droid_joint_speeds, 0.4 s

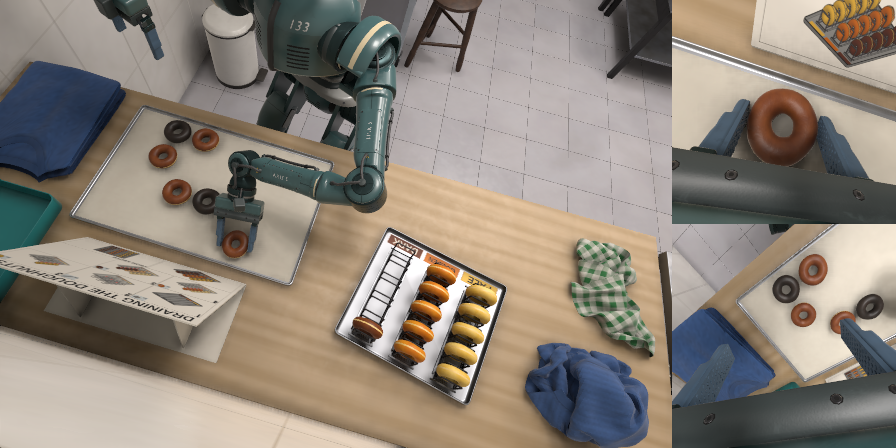R joints 140 42 -109 104 -51 98 -121, 377 -176 1107, 0 0 -100, 0 100 0, 110. L joints 77 38 -100 110 29 -90 -71, 527 197 803, 64 34 -69, 47 -88 0, 69. Torso joints 305. Base. Camera 701 555 1738, -37 -19 -91, -62 78 9

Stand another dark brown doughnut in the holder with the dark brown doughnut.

[0.00, 0.00, 0.00, 0.00, 0.00, 0.00, 0.00, 0.00, 0.16, 0.12, 0.16, 0.18, 0.20, -0.12, -0.06, 0.39, 0.000, 0.000, 0.000, 0.000]
